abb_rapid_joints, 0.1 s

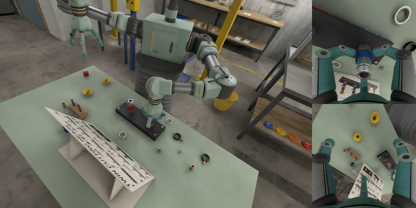R joints 123 69 -89 120 -119 143 90, 345 -350 310, 0 0 -100, 0 100 0, 142, tips 0 -82 147, 71 41 147, -71 41 147. L joints 88 24 -96 101 -124 100 170, 478 73 66, 0 0 -100, -54 84 0, 43, tips 0 30 133, 26 -14 132, -25 -15 133. Torso joints 348. Base. Camera 955 161 685, -70 -11 -71, -29 95 13
T_ROB_R: MoveAbsJ [122.7,68.7,-89.4,120.0,-119.3,142.7,90.2], vmax, fine, tool0;
T_ROB_R: g_MoveTo 142.1;
T_ROB_R: Set_thumb [0.0,-81.8,146.7];
T_ROB_R: Set_index [70.7,40.8,146.7];
T_ROB_R: Set_middle [-70.7,40.8,146.7];
T_ROB_L: MoveAbsJ [88.2,24.1,-96.5,101.5,-124.0,99.9,169.8], vmax, fine, tool0;
T_ROB_L: g_MoveTo 42.7;
T_ROB_L: Set_thumb [0.0,29.5,132.8];
T_ROB_L: Set_index [25.5,-14.4,132.3];
T_ROB_L: Set_middle [-25.4,-14.7,133.0];
Set_torso [348.4];
Set_base [0.0,0.0,0.0];

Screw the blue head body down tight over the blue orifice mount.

T_ROB_L: MoveAbsJ [88.3,24.0,-96.7,101.4,-123.8,99.8,168.6], vmax, fine, tool0;
T_ROB_L: g_MoveTo 32.2;
T_ROB_L: Set_thumb [0.0,23.7,132.8];
T_ROB_L: Set_index [21.5,-12.4,132.3];
T_ROB_L: Set_middle [-20.4,-11.8,133.0];
Set_base [-0.1,-0.2,0.0];
